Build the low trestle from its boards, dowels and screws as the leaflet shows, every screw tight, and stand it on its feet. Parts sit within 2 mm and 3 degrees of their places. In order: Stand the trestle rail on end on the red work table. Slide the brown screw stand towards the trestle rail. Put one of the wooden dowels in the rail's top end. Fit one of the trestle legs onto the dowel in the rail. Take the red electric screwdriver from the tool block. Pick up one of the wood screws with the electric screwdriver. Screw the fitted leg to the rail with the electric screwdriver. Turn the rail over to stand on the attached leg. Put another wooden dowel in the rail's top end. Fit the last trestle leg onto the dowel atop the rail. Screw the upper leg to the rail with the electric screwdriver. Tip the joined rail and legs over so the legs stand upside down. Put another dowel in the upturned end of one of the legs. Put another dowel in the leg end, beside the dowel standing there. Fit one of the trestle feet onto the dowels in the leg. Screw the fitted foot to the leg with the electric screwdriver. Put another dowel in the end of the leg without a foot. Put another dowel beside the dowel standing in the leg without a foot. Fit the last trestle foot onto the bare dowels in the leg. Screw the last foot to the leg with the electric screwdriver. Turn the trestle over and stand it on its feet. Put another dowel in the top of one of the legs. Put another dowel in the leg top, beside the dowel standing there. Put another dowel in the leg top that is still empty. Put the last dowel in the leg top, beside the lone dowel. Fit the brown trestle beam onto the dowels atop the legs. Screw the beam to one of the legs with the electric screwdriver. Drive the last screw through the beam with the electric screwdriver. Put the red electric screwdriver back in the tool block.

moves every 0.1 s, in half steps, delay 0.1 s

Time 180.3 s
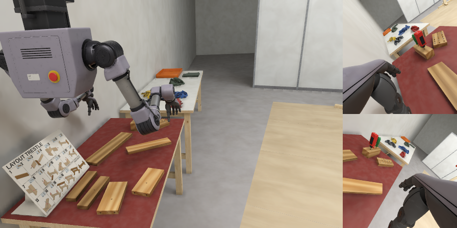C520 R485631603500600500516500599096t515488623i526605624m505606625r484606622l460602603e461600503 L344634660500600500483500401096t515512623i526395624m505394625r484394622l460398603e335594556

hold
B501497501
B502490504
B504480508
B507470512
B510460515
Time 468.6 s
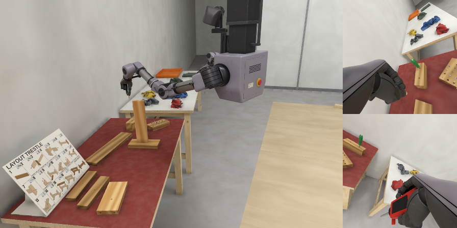C520 R560612789500600500415499552033t497521622i522565624m505572625r486579622l468567609e607602711 L408610674494600500539502408000t515461624i521448625m505447625r488458558l472460553e481592611

B450535530
B456531527
B464526522
B473520517
B483513511
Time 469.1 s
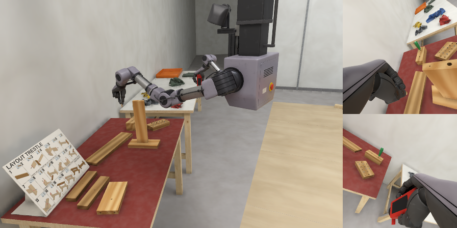C520 R545613754500600500410500543033t497521622i522565624m505572625r486579622l468567609e599602682 L406610624494600499548502413000t515461624i521448625m505447625r488458558l472460553e485592570

B492505505
hold
hold
hold
hold
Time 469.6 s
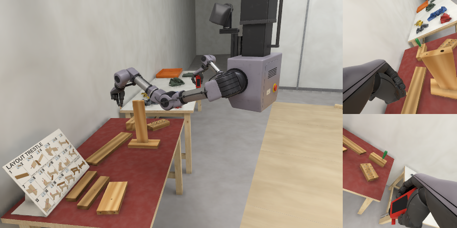C520 R543613749500600500409500541033t497521622i522565624m505572625r486579622l468567609e599602677 L406610616494600499550502413000t515461624i521448625m505447625r488458558l472460553e486592563

hold
hold
L511488513500506500500
L527476527501514502500
L543462544503522501500
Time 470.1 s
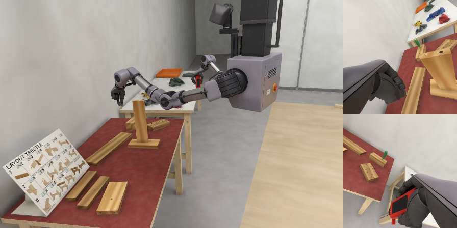C520 R543613748500600500409500541033t497521622i522565624m505572625r486579622l468567609e599602677 L407609617494600499548502412000t515461624i521448625m505447625r488458558l472460553e486592563

L556456554503526501500
L565450562503530501500
L569456562503530501500
L572466563502530499500
L570476564502530499500
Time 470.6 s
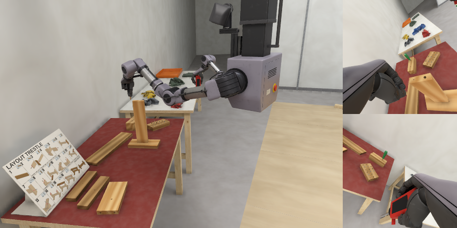C520 R543613748500600500409500541033t497521622i522565624m505572625r486579622l468567609e599602677 L423598632493600503525505403000t515461624i521448625m505447625r488458558l472460553e490589571

L563494558500526500500
L554508551500522500500
L540514534502516499500
L523510522502510499500
L510506509
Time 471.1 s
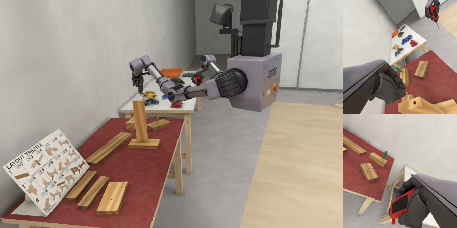C520 R543613748500600500409500541033t497521622i522565624m505572625r486579622l468567609e599602677 L437598644493600505505506400000t515461624i521448625m505447625r488458558l472460553e497588578

hold
L501500502
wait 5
L501500502
hold
hold
hold
L495506485
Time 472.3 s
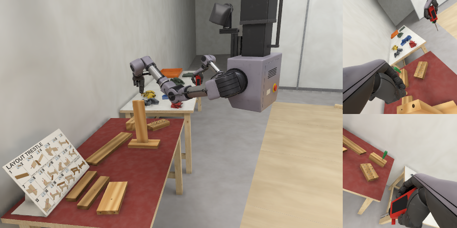C520 R543613748500600500409500541033t497521622i522565624m505572625r486579622l468567609e599602677 L438598645494600505505506400000t515461624i521448625m505447625r488458558l472460553e498588578

L492514471499502498500
L491520469
L494520479
L498518490
L499514498
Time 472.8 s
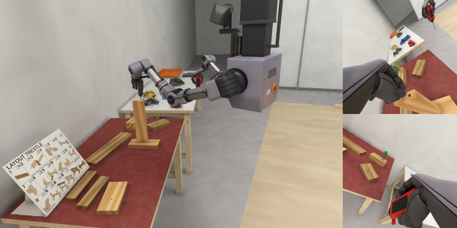C520 R543613748500600500409500541033t497521622i522565624m505572625r486579622l468567609e599602677 L436602640494600505504505400000t515461624i521448625m505447625r488458558l472460553e496592575

L500512500
L500510500
L500508500
Rt516546483i498479491r501493499 L498508501
L498508501
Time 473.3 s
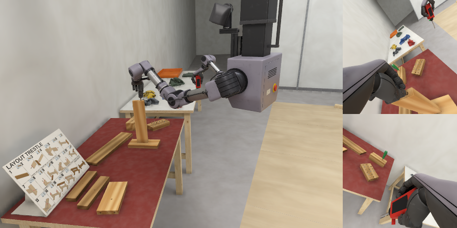C520 R543613748500600500409500541033t497521622i522565624m505572625r486579622l468567609e599602677 L436605640494600505504505400000t515461624i521448625m505447625r488458558l472460553e497594575

L500508500
L501510502t500494498m500503499
L499510503t500493498i500503499m500504499
Lt500492497r500500499l500500499
hold
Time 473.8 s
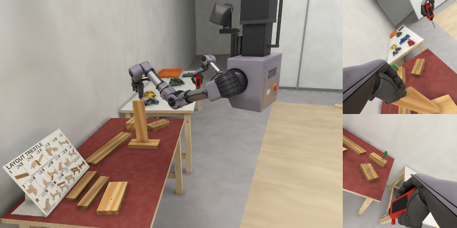C520 R543613748500600500409500541033t497520622i522565624m505572625r486578622l468567609e599602677 L436606640494600505504505400000t516462624i521449625m505449625r488458558l472460553e497595575

Lr500500498
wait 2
L500502500
L500498500
L498496501
L498496501
Lt500494499i500502499m500502499r500500501
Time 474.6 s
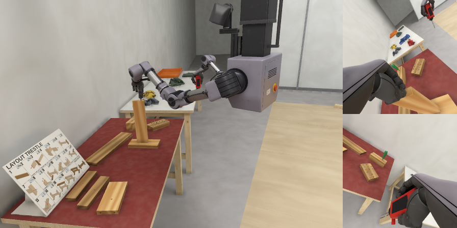C520 R543613748500600500409500541033t497520622i522565624m505572625r486578622l468567609e599602677 L436606639495600505504505400000t516462624i521449625m505449625r488458556l472460552e497595575

hold
Lr500500502l500500501
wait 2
L499496503
L499494503
hold
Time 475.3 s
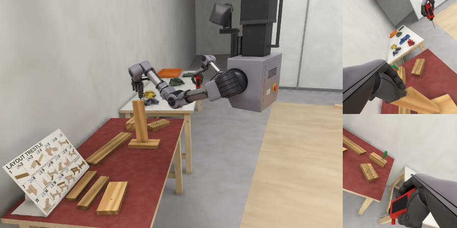C520 R543613748500600500409500541033t497520622i522565624m505572625r486578622l468567609e599602677 L436605640494600505504505400000t516461625i521448625m505448625r488458558l472460553e497595575

Lt500494498i500503499m500503499
L500500500
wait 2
Lt500494498i500503499m500502499
hold
Lt500498499i500499500m500498500r500501502l500501501
Lt500505500i501493500m500490501r500501505l500501504
Lt500510501i501488501m500486502r500502507l500501505
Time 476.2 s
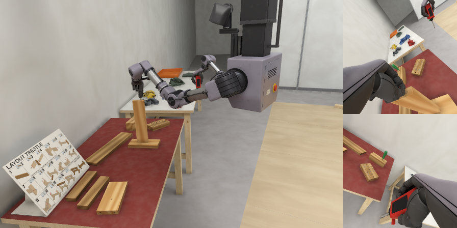C520 R543613748500600500409500541033t497520622i522565624m505572625r486578622l468567609e599602677 L436604639494600505504505400000t515458624i521449625m505452623r488458559l472461553e497594575

Lt500510501i501489501m500487502r500501505l500501505
Lm500494501r500501503
Li500499500l500501502
Lr500500501
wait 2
L500482500
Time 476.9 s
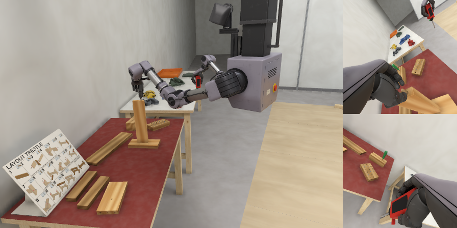C520 R543613748500600500409500541033t497520622i522565624m505572625r486578622l468567609e599602677 L436605640494600505504505400016t515469624i522438626m505438625r489460566l473463560e497594575

L500464500
L498448501
L501448502
L501456502
L501472502
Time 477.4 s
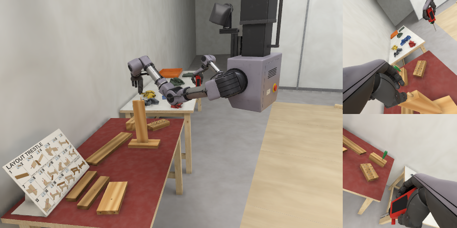C520 R543613748500600500409500541033t497520622i522565624m505572625r486578622l468567609e599602677 L436596640494600505504505400016t515469624i522438626m505438625r489460566l473463560e495589576

L500486500
hold
hold
hold
Lt500502500i500496500m500499500
Lt499517502i502477500m500487501r500500506l500500501
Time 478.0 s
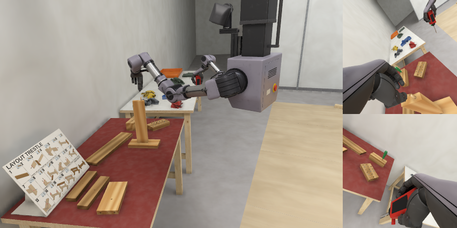C520 R543613748500600500409500541033t497520622i522565624m505572625r486578622l468567609e599602677 L436592640494600505504505400016t515469624i522438625m505438625r489460566l473463560e495586576

Lt499542498i505452493m500463498r500490529l500501514
Lt500556488i506443483m500446489r497451547l496478541
Lt501548483i505455480m500449482r493415530l487435537
Lt501530483i503477485l482415504
Li501491493m500485490r496456488l486437480
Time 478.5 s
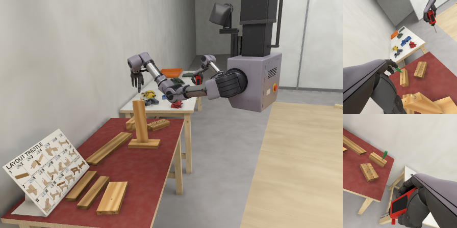C520 R543613748500600500409500541033t497520622i522565624m505572625r486578622l468567609e599602677 L436592640494600505504505400096t516523617i528372609m505377613r484395615l465419606e495586576

Lm500493494r498483490
hold
Ll500498497
L490506495500496500500t500498501i499504504m500504504r501505504l500502503
L475514484500490500500t500497502i499506505r501505505l501503504
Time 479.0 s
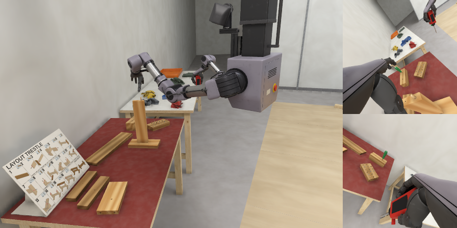C520 R543613748500600500409500541033t497520622i522565624m505572625r486578622l468567609e599602677 L436592640494600505504505400096t515538606i529368605m505367605r481367602l455375582e495586576

L455526469500482500500t500496503i499506505m500504504r501505504
L435538455499476498500t500499501i500502501m500499500r500503503l501503504
L427548445499472498500t500496503i500502501m500501500
L429552438501468497500t500499500i500501501m500502501r500500501l500499500
L438556433502468499500i500499500m500501500r500501501l500501501
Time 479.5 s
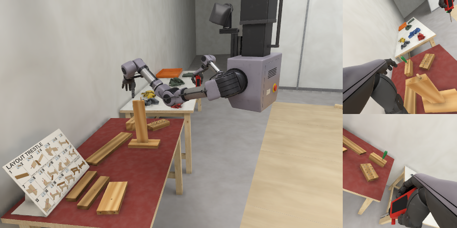C520 R543613748499600500409499541033t497520622i522565624m505572625r486578622l468567609e599602677 L422601629495600504523505403096t515533610i528374610m505371609r482374608l456380588e490589570

L446562426499470498500t500497502i500502501m500502501
L456562420499470498500t500499500i500501501m500502502
L464564417499470498500t500498502i500502501m500500501
L475564418499474498500t500501499i500500501m500501501
L480566414499474496500m500501501
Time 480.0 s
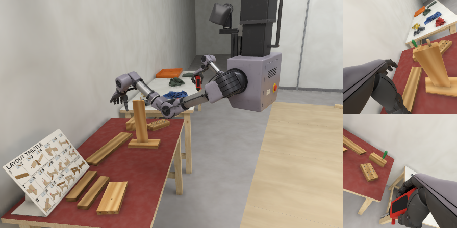C520 R543613748500600500409500541033t497520622i522565624m505572625r486578622l468567609e599602677 L410617609496600503549504413096t515531611i528376611m505373611r482375609l457382590e487602557

L485564410499474496500t500501499m500501501
L489562410499474496500
L491564410499474496500i500500499
L493562411499476496500
L494562407499476496500
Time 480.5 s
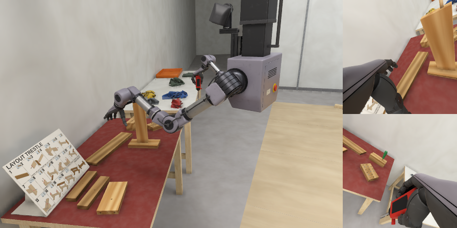C520 R543613748500600500409500541033t497520622i522565624m505572625r486578622l468567609e599602677 L407633586499600501568502427096t515532611i528376611m505374612r482375609l457382590e489617539

L497558408499476498500
L499558409499476498500
L501558408499476496500
L500558406499476496500
L500556404499476496500
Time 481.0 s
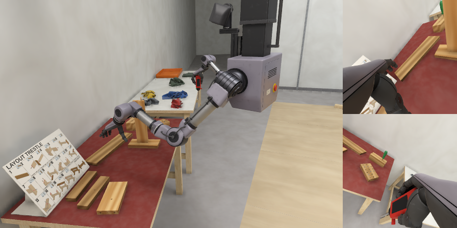C520 R543613748500600500409500541033t497520622i522565624m505572625r486578622l468567609e599602677 L406648561502600501582499443096t515532611i528375611m505374612r482375609l457382590e494626517

L503556403499476496500
L505554407499478498500
L505556402497476499500
L508552404497476499500
L508548404499476498500
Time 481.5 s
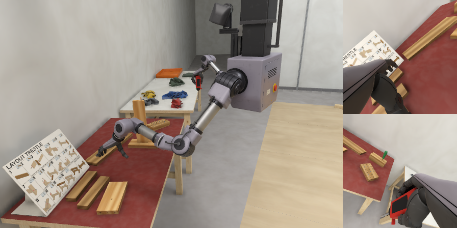C520 R543613748500600500409500541033t497520622i522565624m505572625r486578622l468567609e599602677 L407663536504600500592496462096t515532611i528375611m505374612r482375609l457382590e500627495

L510546403499476498500
L514544402497476499500
L518544402497474499500
L519540406499476498500
L517534417500480500500
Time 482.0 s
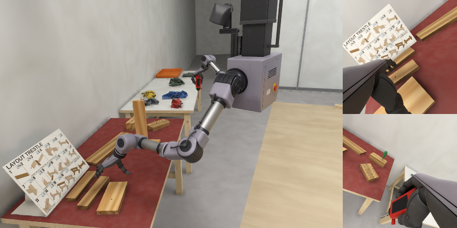C520 R543613748500600500409500541033t497520622i522565624m505572625r486578622l468567609e599602677 L411675510506600500599494484096t515532611i528375611m505374612r482375609l457382590e507622475

L514524438498484501500
L510516458498488501500
L507508478
L503504490500498500500
hold
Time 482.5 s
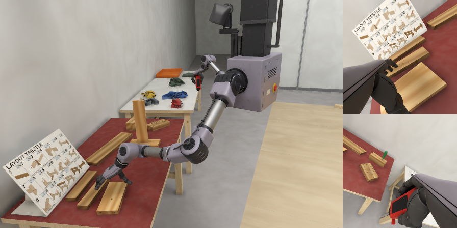C520 R543613748500600500409500541033t497520622i522565624m505572625r486578622l468567609e599602677 L414679498505600500600495494096t515532611i528375611m505374612r482375609l457382590e511616465

hold
hold
hold
L500520500
L500540500
L503556501
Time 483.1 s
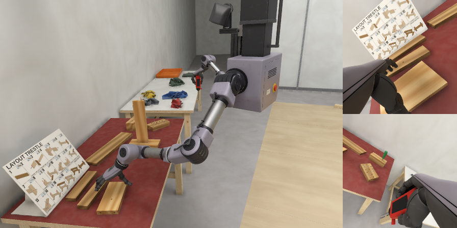C520 R543613748500600500409500541033t497520622i522565624m505572625r486578622l468567609e599602677 L414682497506600500600494494096t515532611i528375611m505374612r482375609l457382590e511617466

L500556500
L500548500
Rt515545483 L500528500
L500512500
hold
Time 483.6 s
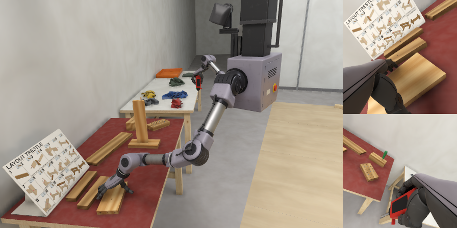C520 R543613748500600500409500541033t497520622i522565624m505572625r486578622l468567609e599602677 L414693497506600500600494494096t515532611i528375611m505374612r482375609l457382590e513625473

hold
Lt500499502i500500501m500501502r500502502l501502502
Lt500496505i500504503m500505504r501505504l501505505
Li499504504m500505504r501505504l501505505
Lt500495504i499505504m500506504r501506504l501505504
Li499505504m500505504r501505504l501505504
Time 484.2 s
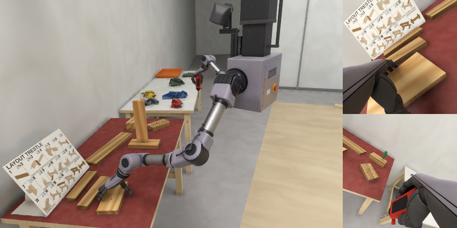C520 R543613748500600500409500541033t497520622i522565624m505572625r486578622l468567609e599602677 L414693497505600500600495494096t515528615i528378614m505378616r482379612l458386595e513625474

Li500501501m500505504r501505503l501505503
Lt500498501m500506504r501505503l501505503
Lm500504502r501506503l501505503
Lt499499500m500500499r500499500l501504503
Lt499498500m500499499r500498499l501503503
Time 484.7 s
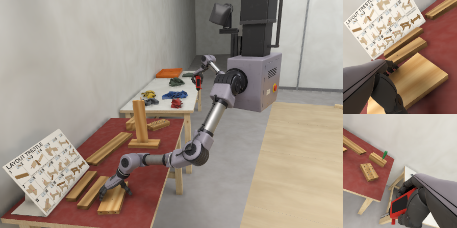C520 R543613748500600500409500541033t497520622i522565624m505572625r486578622l468567609e599602677 L414693497505600499600495494096t516524618i528380616m505385621r483386617l460395600e513625474

Lt500497501l501503502
Lt500497501l501503502
Lt500497502l501504502
Lt500497501l501504502
Lt500499500l501503501
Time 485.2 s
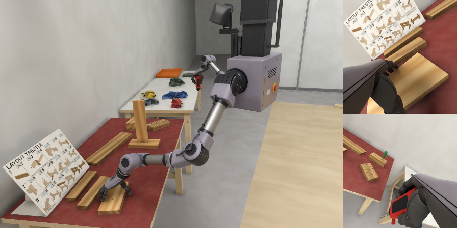C520 R543613748500600500409500541033t497520622i522565624m505572625r486578622l468567609e599602677 L414693497505600500600495494096t515520619i528380616m505384620r483384616l461401605e513625474

Ll500499499
Lt500498501l500499500
Lt500496503l499496498
hold
Lt500495503l500499499
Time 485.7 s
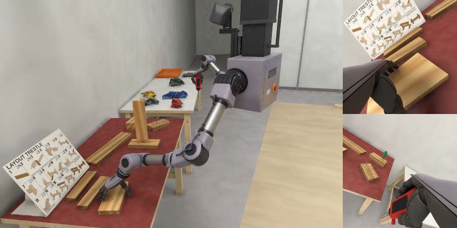C520 R543613748500600500409500541033t497520622i522565624m505572625r486578622l468567609e599602677 L414693497505600500600495494096t515517621i528380616m505384620r483384616l461402605e513625474

Lt500493503l500499500
Lt500494502l500499500
hold
Lt500496501l500502501
Lt500495501l501503502
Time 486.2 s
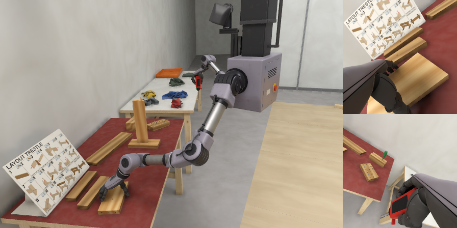C520 R543613748500600500409500541033t497520622i522565624m505572625r486578622l468567609e599602677 L414693497505600500600495494096t515509624i528380616m505384620r483384616l461399604e513625474

Lt500495500
Lt500503500l501503502
Lt500506499l501504502
Lt500506499l501504502
Lt500501500
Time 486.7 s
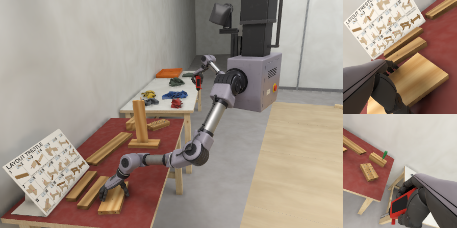C520 R543613748500600500409500541033t497520622i522565624m505572625r486578622l468567609e599602677 L414693497505600500600495494096t515509624i528380616m505384620r483384616l462405607e513625474

Lt500495501l501504501
Lt500496501l501504502
Lt500495500
Lt500503500l501504501
Ll502508501
Lt500504499
Lt499500500l501507500
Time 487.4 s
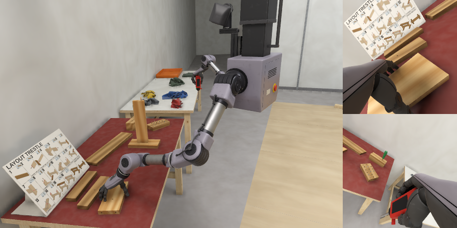C520 R543613748500600500409500541033t497520622i522565624m505572625r486578622l468567609e599602677 L414693497505600499600495494096t515509624i528380616m505384620r483384616l464414609e513625474

Ll501506500
Ll501507500
Lt500498501l502507501
Lt500495501l502507501
Lt500496500l501507500
Ll501505500
Ll501505500
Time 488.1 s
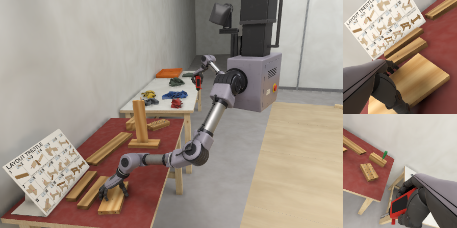C520 R543613748500600500409499541033t497520622i522565624m505572625r486578622l468567609e599602677 L414693497505600499600495494096t515505625i528380616m505384620r483384616l466424609e513625474

Lt500506499l501505500
Ll501505500
Lt501500500l501505500
Lt500494501l501505500
Lt500494500l501505500
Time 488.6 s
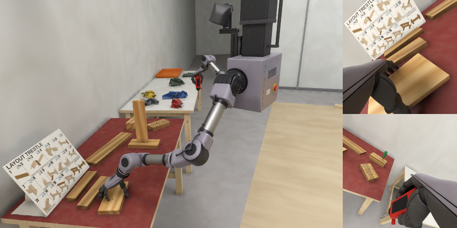C520 R543613748500600500409499541033t497520622i522565624m505572625r486578622l468567609e599602677 L414693497505600499600495494096t515507624i528380616m505384620r483384616l467429609e513625474

Lt500496500l501505500
Lt500497500l501505500
Lt500496500l501505500
Lt500496500l501505500
Lt500497500l501505500
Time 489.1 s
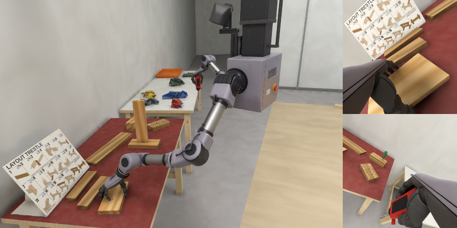C520 R543613748500600500409499541033t497520622i522565624m505572625r486578622l468567609e599602677 L414693497505600499600495494096t515500625i528380616m505384620r483384616l468434609e513625474

Lt500484500i499510504m500506501r500503501l493467495
L501500502500500500500t502464497i499519507m500511502r500505502l491457491
Lt503451490i499525507m500515503r500507502l492463491
Li499523507m500516503r500507502l497486493
Lt505445482i497534511m500529506l500499499
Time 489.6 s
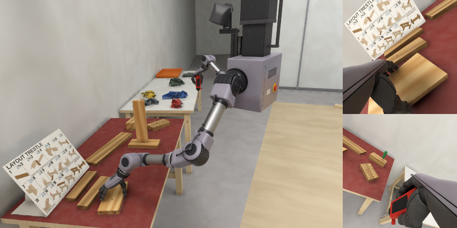C520 R543613748500600500409500541033t497520622i522565624m505572625r486578622l468567609e599602677 L414693497505600499600495494094t515494625i527385618m505385620r483386617l460397602e513625474

Li497536511r500506502l500502501
Li497536510r500506502l501505503
Lt506444482i497535509m500526503r500505502l501505503
Li498534508r500505502
Lt506444483i498530508m500521502r500504502
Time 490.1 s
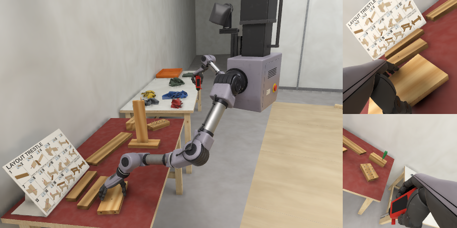C520 R543613748500600500409500541033t497520622i522565624m505572625r486578622l468567609e599602677 L414692497504600499600496494094t514495624i527385620m505387623r483387617l461402606e513625473

Lt502472498i499515506m500512503r500502501l500499500
Lt500501500i500501500m500501500r500500499l500498499
Li500501500m500500499r500500499
Li500500499m500500499r500499499l499498499
L504504501t500500499i500499499m500499499r500498499l499497499
Lm500498499r500498499l499497498
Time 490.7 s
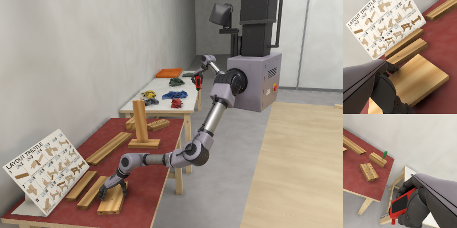C520 R543613748500600500409500541033t497520622i522565624m505572625r486578622l468567609e599602677 L414692497504600499600496494096t514498624i527384620m505385622r483386616l461402605e513625473

Lt500502499i501493495m500495497r499495496l499495497
Lt500501500i501492493m500494495r499491494l498491494
Lt501503500i501491490m500493493r499488491l498491495
Lt501506501m500492493r499488490l498490493
Lt500511500i501495494m500491492r499491492l497489491
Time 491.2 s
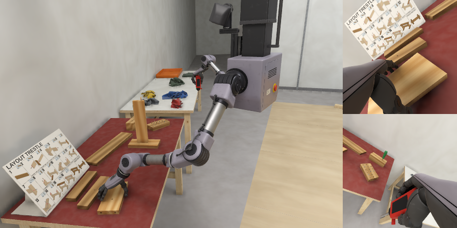C520 R543613748500600500409500541033t497520622i522565624m505572625r486578622l468567609e599602677 L414693497505600499600495494096t515501623i528376612m505378615r482374608l460395601e513625473

Lt500515497i501494495m500490491l497488489
Lt500516493i501494495l498491492
Lt500515493l498491491
Lt500514494l498493491
Lt500511492l499495494
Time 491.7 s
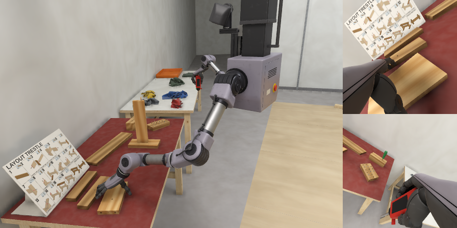C520 R543613748500600500409500541033t497520622i522565624m505572625r486578622l468567609e599602677 L414693497505600499600495494096t515524618i529368604m505366605r481367602l456379587e513625473

hold
hold
hold
L501484502502498499500
L501468502
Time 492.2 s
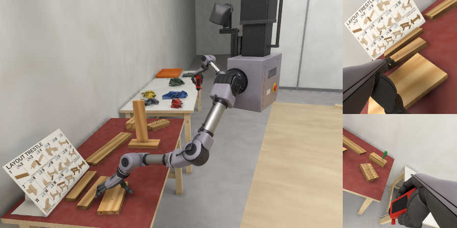C520 R543613748500600500409500541033t497520622i522565624m505572625r486578622l468567609e599602677 L414693497505600499600495494096t515533611i529368604m505366605r481367602l455375582e513625473

L498454501
L498448501l500500501
L500458500l500501502
L500476500l500502503
L501490502
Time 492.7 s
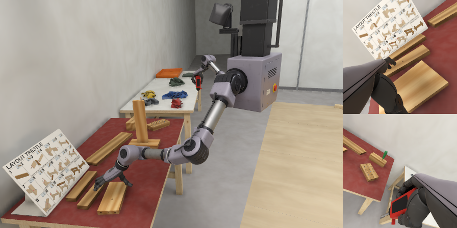C520 R543613748500600500409500541033t497520622i522565624m505572625r486578622l468567609e599602677 L414682497505600500600495495096t515533611i529368604m505366605r481367602l455376583e512618466

Ll500502502
Ll500502503
Ll500502503
Li500501501l500502503
hold
Li500502502m500501500
